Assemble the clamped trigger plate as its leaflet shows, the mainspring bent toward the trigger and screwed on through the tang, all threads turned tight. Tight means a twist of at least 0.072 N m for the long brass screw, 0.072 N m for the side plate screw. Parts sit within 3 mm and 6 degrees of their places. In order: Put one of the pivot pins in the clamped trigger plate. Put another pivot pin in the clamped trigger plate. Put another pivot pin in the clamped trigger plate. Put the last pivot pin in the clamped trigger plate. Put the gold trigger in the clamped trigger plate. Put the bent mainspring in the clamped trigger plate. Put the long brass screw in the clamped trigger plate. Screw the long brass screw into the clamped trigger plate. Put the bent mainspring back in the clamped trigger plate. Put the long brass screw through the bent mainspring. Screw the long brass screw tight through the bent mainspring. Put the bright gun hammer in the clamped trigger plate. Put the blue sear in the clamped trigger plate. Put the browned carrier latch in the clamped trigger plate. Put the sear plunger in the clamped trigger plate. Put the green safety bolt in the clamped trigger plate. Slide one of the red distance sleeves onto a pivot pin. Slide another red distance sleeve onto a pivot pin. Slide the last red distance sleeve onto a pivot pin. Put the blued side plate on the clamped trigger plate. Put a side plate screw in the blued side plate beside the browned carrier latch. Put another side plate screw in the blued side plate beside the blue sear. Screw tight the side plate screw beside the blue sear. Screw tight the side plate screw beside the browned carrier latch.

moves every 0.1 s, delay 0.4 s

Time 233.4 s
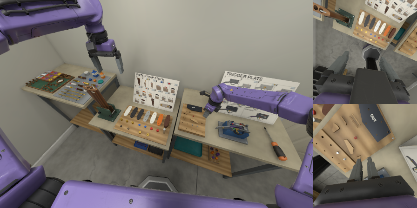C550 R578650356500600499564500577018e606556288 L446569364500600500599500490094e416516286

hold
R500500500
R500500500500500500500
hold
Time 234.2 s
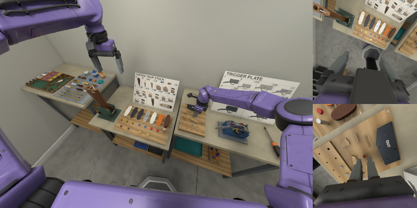C550 R571656360500600500555500583018e601560293 L446569364500600500599500490094e416516286

R500514500
hold
hold
hold
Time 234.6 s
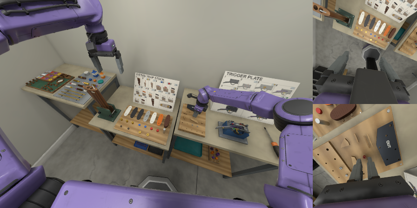C550 R571659360500600500555500583018e600562294 L446569364500600500599500490094e416516286

R500500500500500500482
hold
hold
hold
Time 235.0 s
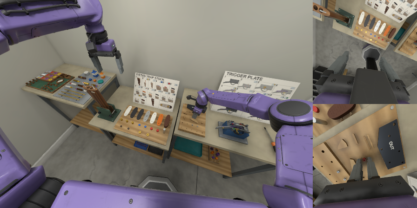C550 R571661360500600500555500583018e600563294 L446569364500600500599500490094e416516286

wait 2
R500495499
R501490499
R508481495
R517476489500501500500
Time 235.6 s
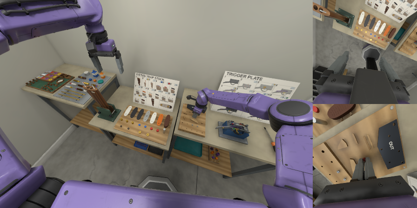C550 R571661360500600500555500583008e600563294 L446569364500600500599500490094e416516286

R531471480500502500500
R542470472
R551471467499502500500
R555473465499503500500
